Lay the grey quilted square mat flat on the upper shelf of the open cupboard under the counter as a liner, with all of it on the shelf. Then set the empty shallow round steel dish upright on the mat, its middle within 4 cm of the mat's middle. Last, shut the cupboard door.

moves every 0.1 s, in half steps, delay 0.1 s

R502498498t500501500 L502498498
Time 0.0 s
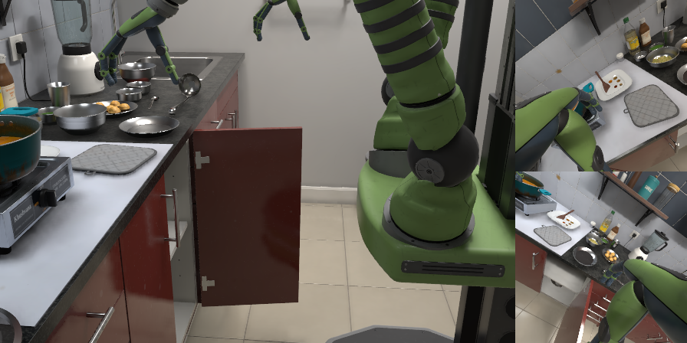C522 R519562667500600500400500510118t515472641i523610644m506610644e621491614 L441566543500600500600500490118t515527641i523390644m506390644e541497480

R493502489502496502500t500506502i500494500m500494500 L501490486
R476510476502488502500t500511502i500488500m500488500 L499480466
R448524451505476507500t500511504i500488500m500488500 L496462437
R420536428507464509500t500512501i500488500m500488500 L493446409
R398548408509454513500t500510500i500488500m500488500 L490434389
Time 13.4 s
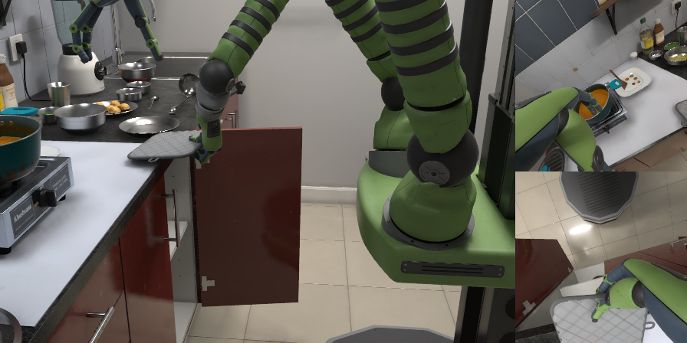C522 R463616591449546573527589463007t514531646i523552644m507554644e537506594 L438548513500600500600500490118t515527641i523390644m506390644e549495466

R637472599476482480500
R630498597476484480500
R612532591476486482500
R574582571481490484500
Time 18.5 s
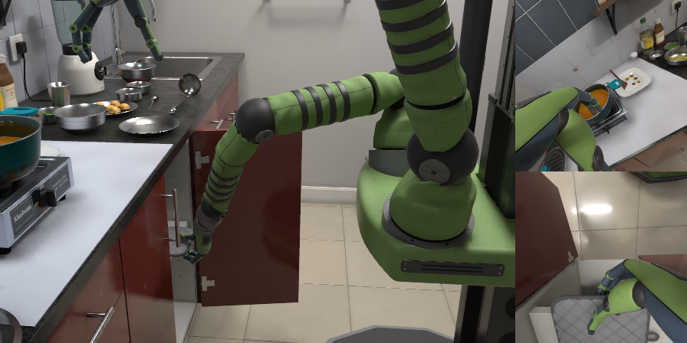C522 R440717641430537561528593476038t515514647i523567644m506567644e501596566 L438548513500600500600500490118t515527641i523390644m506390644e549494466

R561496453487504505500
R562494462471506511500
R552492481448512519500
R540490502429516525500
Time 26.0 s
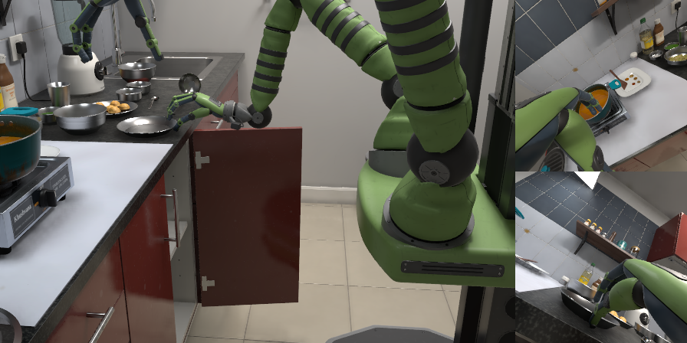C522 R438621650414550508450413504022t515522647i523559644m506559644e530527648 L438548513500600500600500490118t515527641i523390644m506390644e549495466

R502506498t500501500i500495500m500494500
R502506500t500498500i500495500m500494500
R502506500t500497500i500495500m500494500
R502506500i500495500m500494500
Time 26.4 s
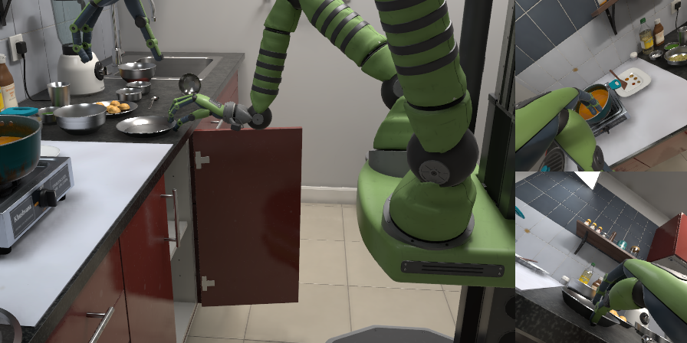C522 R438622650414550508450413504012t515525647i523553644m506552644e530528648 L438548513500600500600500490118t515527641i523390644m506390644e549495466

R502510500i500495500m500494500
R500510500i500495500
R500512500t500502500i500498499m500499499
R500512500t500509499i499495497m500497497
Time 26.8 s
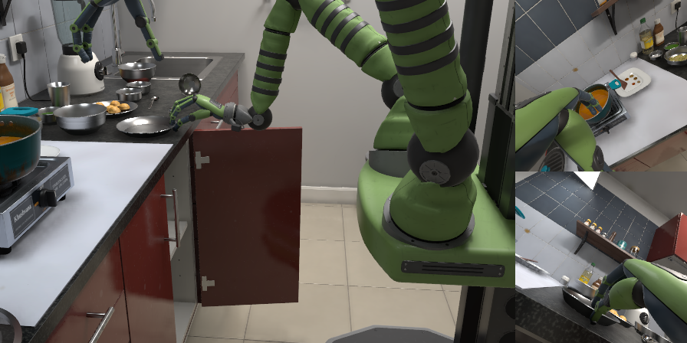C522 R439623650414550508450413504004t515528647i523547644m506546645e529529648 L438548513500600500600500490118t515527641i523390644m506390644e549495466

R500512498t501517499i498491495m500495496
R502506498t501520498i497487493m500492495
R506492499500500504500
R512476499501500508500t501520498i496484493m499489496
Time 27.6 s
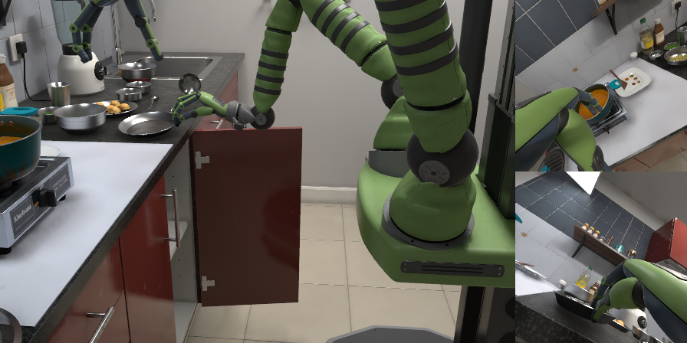C522 R441619649411546508455411504000t514531647i523544643m506546645e530528649 L438548513500600500600500490118t515527641i523390644m506390644e549495466

R504488498
hold
hold
hold
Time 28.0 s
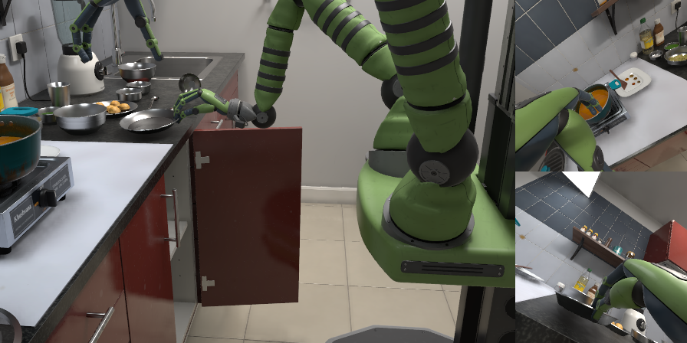C522 R441617649411544508456410504000t514531646i522544643m506546645e532527649 L438548513500600500600500490118t515527641i523390644m506390644e549495466

R526496502502494500500
R554492507502488498500t504523498m500489494
R593488515501480494500
R625484520501474492500
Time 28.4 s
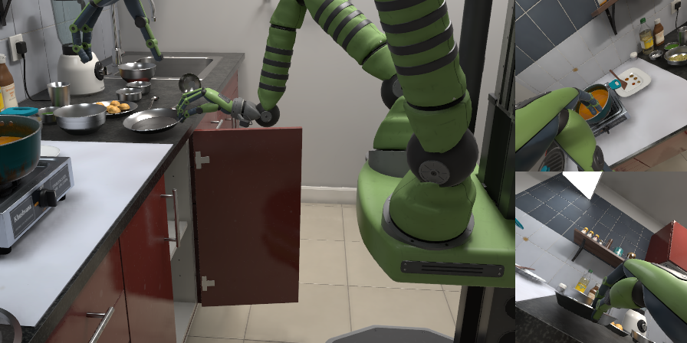C522 R446617650411545505455411502000t514531646i522544643m507546645e533526649 L438548513500600500600500490118t515527641i523390644m506390644e549495466

R645482522501468490500
R655482523501466488500e586454526
R659482521501464488500
R659486519501464488500
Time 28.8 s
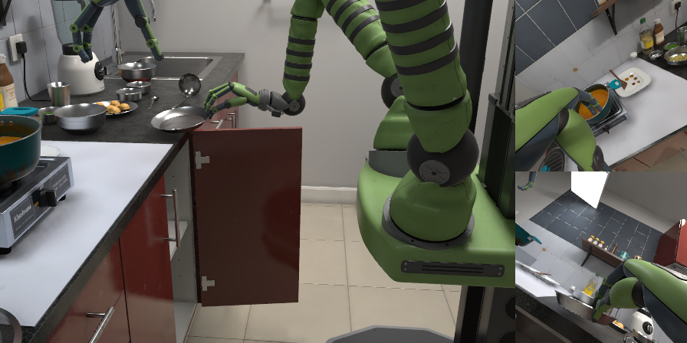C522 R467614653414550491451413493000t514531646i522544643m507546645e545519654 L438548513500600500600500490118t515527641i523390644m506390644e549495466

R652510510501466490500
R633540494499470492500
R587582472498482498500
R539616451498494502500
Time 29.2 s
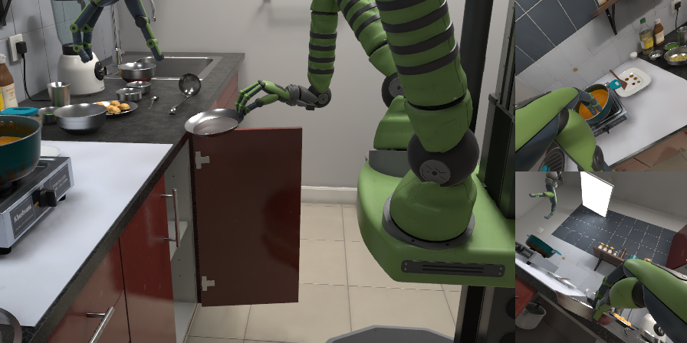C522 R490617653419554478448416484000t514531646i522544643m507546645e555516658 L438548513500600500600500490118t515527641i523390644m506390644e549495466

R498638438497504508500t505523498i498489495m498489493e413648574
R478646432497510510500e437672591
R468648431497512510500e463688597
R462644432497516510500e474696586
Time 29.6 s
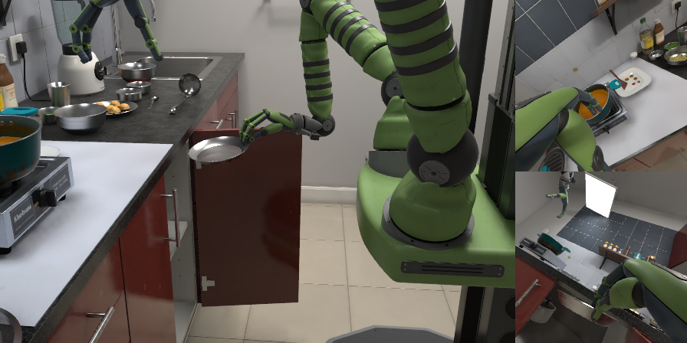C522 R490638644417552478450414486000t515531646i523545644m506545644e544535669 L438548513500600500600500490118t515527641i523390644m506390644e549495466

R450642437497518510500e481702571
R439638442497522508500e480702546
R426632451497526506500
R415626460500528504500
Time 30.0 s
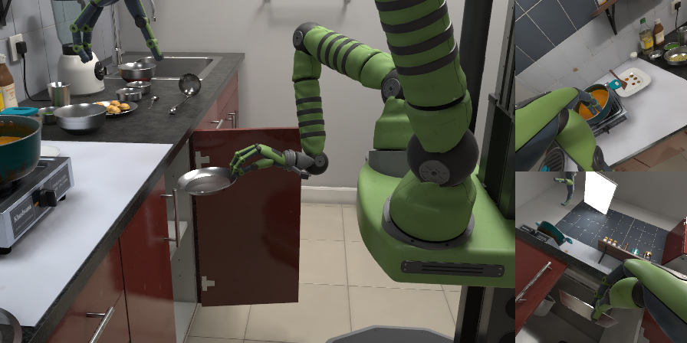C522 R482660635413547485453412492000t515531646i523545644m506545644e540566681 L438548513500600500600500490118t515527641i523390644m506390644e549495466

R404618469500532504500
R396610476500534502500
R389602484500536500500
R383596489500538498500
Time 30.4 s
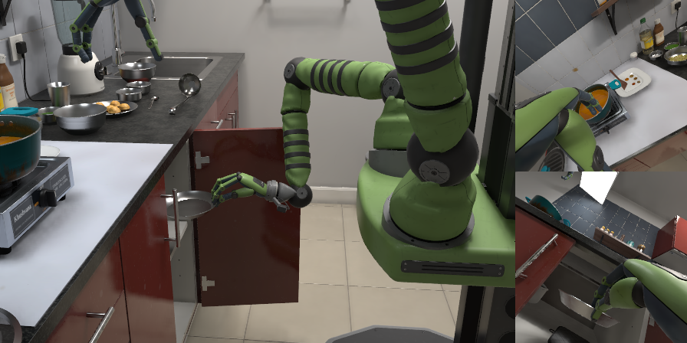C522 R467679631411546500454411500000t515531646i523545644m506545644e533592679 L438548513500600500600500490118t515527641i523390644m506390644e549495466

R380590493500536498500
R380584497500534498500
R383572505500528498500
R387560509500522500500
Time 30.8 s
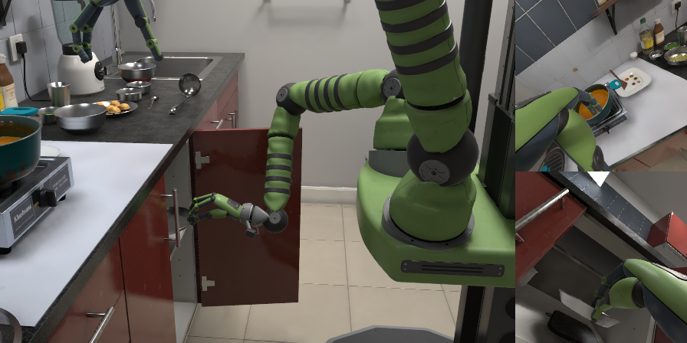C522 R448694631413547517454411509000t515531646i523545644m506545644e527610670 L438548513500600500600500490118t515527641i523390644m506390644e549494466

R390546518500514500500
R395536522
R399530525
R407526525e472524451
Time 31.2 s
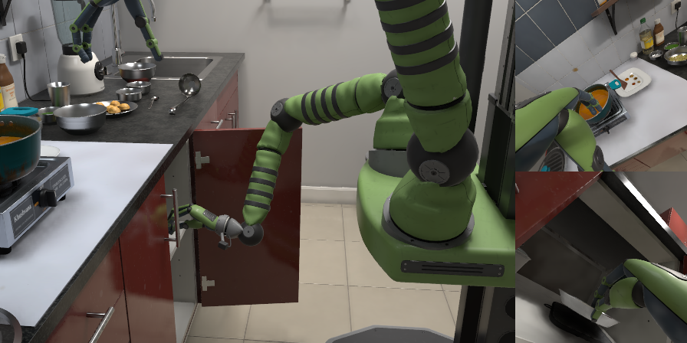C522 R431702634415547524455412513000t515531646i523545644m506545644e523620661 L438548513500600500600500490118t515527641i523390644m506390644e549494466

R426526519
R449526513
R473528508
R489526505
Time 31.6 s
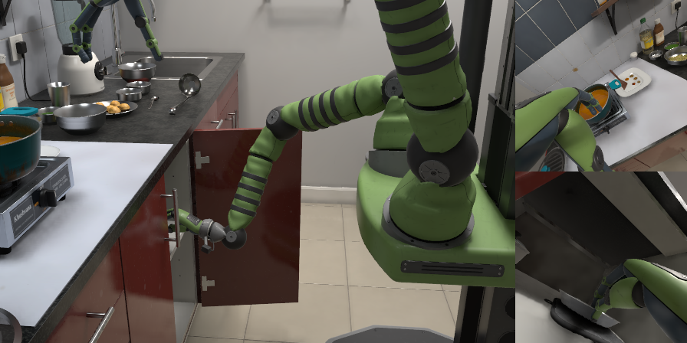C522 R420707637415547524455412513000t515531646i523545644m506545644e519624655 L438548513500600500600500490118t515527641i523390644m506390644e549495466

R498520500
hold
hold
R500498500502502500500
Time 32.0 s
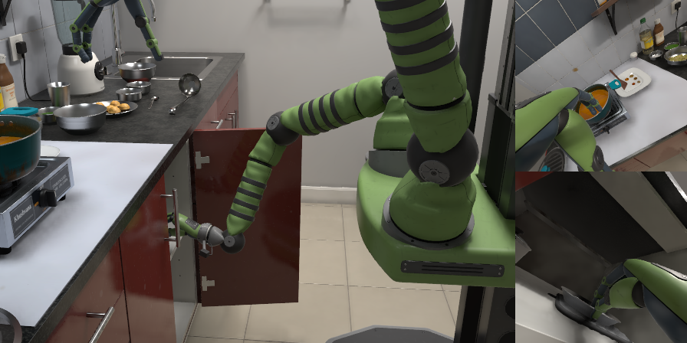C522 R419710638415547524455412513000t515531646i523545644m506545644e519627652 L438548513500600500600500490118t515527641i523390644m506390644e549495466

R500498500
Ri496488493m500490494
R502498500500500500500
Rt502517499i498490495m500492496
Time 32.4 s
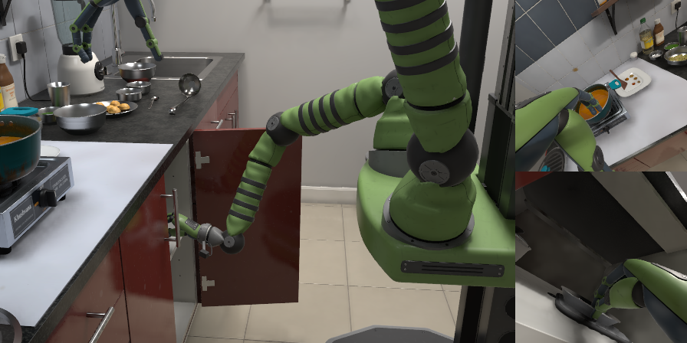C522 R419711638415546525455411512000t515531646i522545644m506545644e519628652 L438548513500600500600500490118t515527641i523390644m506390644e549495466

R504494498t501506500i500497499m499497499
R504492498t500499500i501500500m499500500
R506488499t500499500i500501500m499501500
R506486499t500499500i500502500m500502499
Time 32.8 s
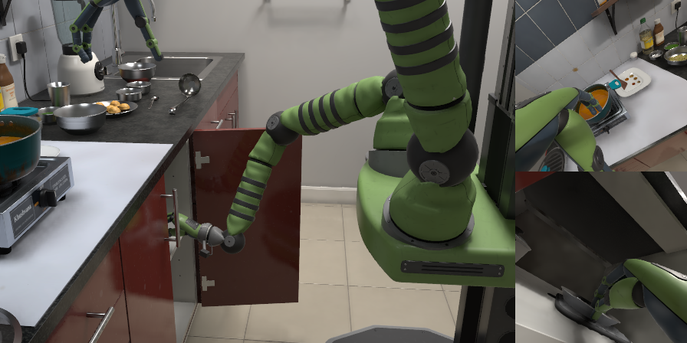C522 R419710637415547524455412512002t515529647i523546644m506546645e519627652 L438548513500600500600500490118t515527641i523390644m506390644e549495466

R506484499t500498500i500502500m500503499
R510484497t500495500i500507499m500507499
R525486492t500489500i500512500m500512500
R545486488500500500500t500489500
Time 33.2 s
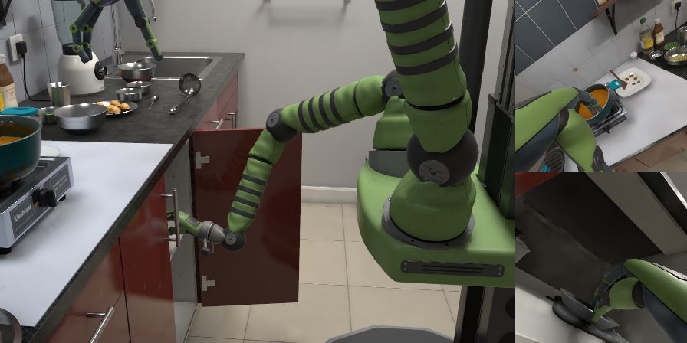C522 R420708637415547524455412512011t515525647i523551643m506551643e519625653 L438548513500600500600500490118t515527641i523390644m506390644e549495466

R572484483498498496500t500495500
R594478483499498494500t500501500i500501500
R620464485497494486500t500505500
R638454487496492478500
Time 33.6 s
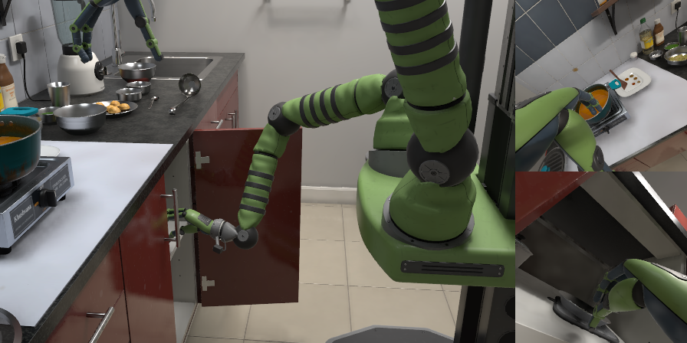C522 R431706635416549523453413513026t515519647i523560644m506560644e521622658 L438548513500600500600500490118t515527641i523390644m506390644e549495466

R651444492492488473500e538398584
R653442494493488471500e541400576
R635448495494490473500e540412564
R607458494496492480500e528430543
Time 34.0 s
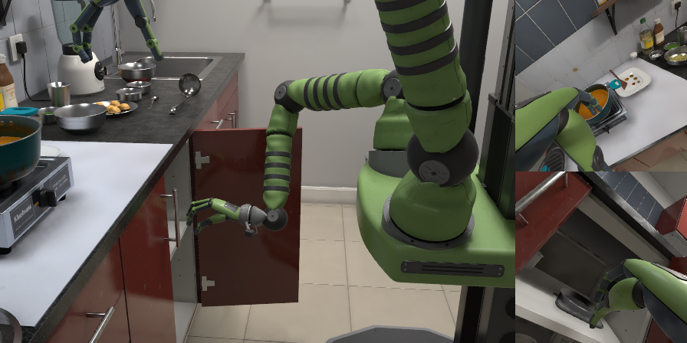C522 R454699633422561517441420512022t515522647i523559644m506560644e526608670 L438548513500600500600500490118t515527641i523390644m506390644e549495466

R569474496497494486500e520456526
R536486497
hold
hold
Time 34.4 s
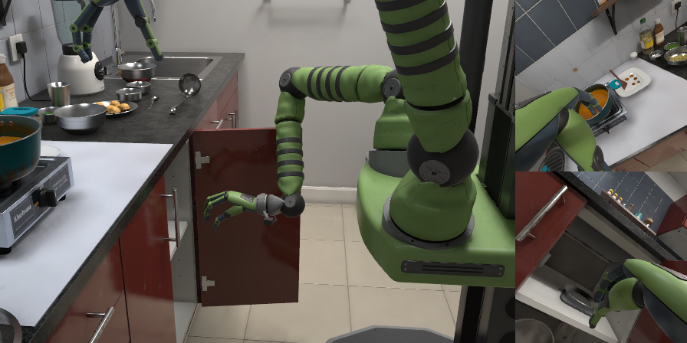C522 R465695632427567514434425512022t515522647i523559644m506560644e530599675 L438548513500600500600500490118t515527641i523390644m506390644e549495466

hold
hold
R511474511500494498500t500495500i500506500m500506500
R524448524501486494500t500491500i500509500m500509500
R540410544503476490500e565378554
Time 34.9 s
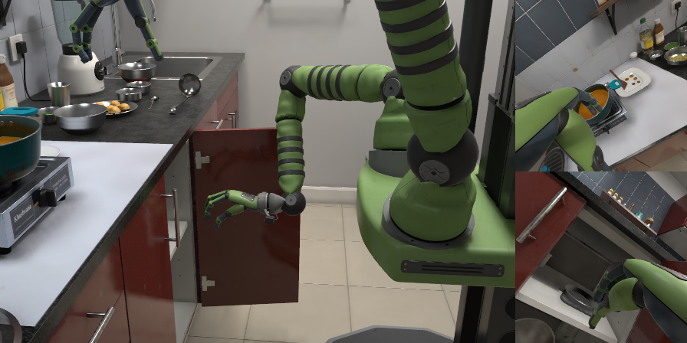C522 R466694633427567513434426511028t515520647i523562644m506563644e530598676 L438548513500600500600500490118t515527641i523390644m506390644e549495466

R555382557503468488500e598336566
R562364566505462486500e612302553
R568356569505460484500e609280520
R568354569506458482500e607274490
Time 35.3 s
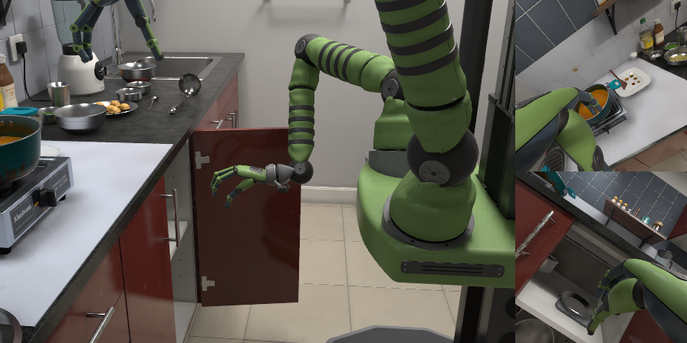C522 R474676641430571502429430498040t515513647i523568644m506569644e542575684 L438548513500600500600500490118t515527641i523390644m506390644e549495466

R570352569506458482500
R570348571506458482500
R573342575506456480500
R573342583506454480500
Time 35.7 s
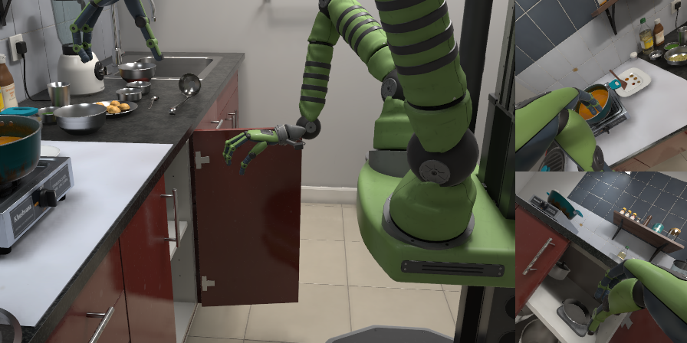C522 R485653651438577489425437479040t515513647i523568644m506569644e559541681 L438548513500600500600500490118t515527641i523390644m506390644e549495466

R571350599506454480500
R565372619506454480500
R555410642506456480500
R543446663504460480500
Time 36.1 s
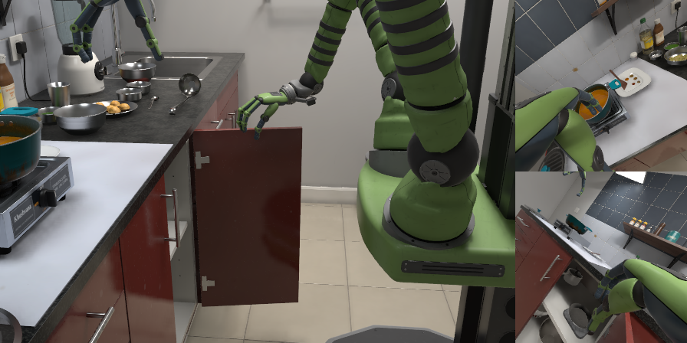C522 R495633664448583479427444461040t515513647i523568644m506569644e575516668 L438548513500600500600500490118t515527641i523390644m506390644e549495466

R534480674504464482500
R526508667503468484500
R521540645503474486500
R516570610503480490500
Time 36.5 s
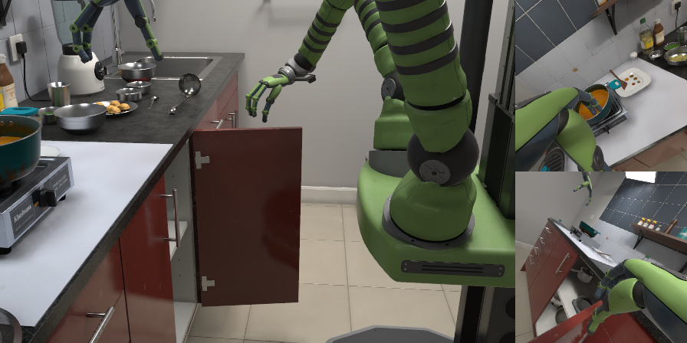C522 R501628692462588471432452444040t515513647i523568644m506569644e574521672 L438548513500600500600500490118t515527641i523390644m506390644e549495466

R510594569503488494500
R505606535
R503610510
R502610498e484576537
